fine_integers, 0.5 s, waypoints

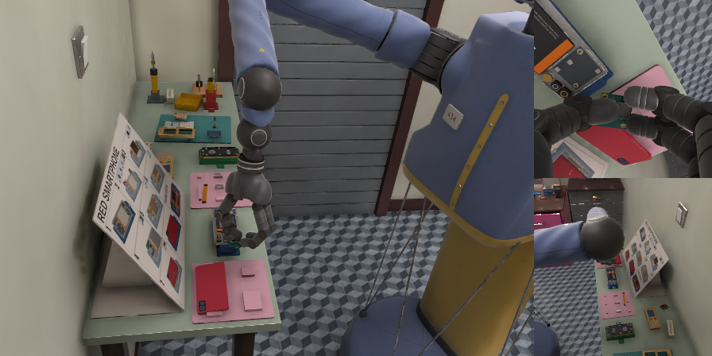R 693 -53 58, 13 20 -97, -61 79 8, 5, tips 0 -15 158, 15 10 159, -15 15 161. Camera 998 709 800, -35 -75 -56, -92 38 7
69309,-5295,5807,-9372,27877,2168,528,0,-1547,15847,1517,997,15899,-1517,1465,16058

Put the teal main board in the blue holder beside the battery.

69380,-9045,5217,-2262,30405,975,0,0,-1369,15768,1517,992,15888,-1517,1111,15882
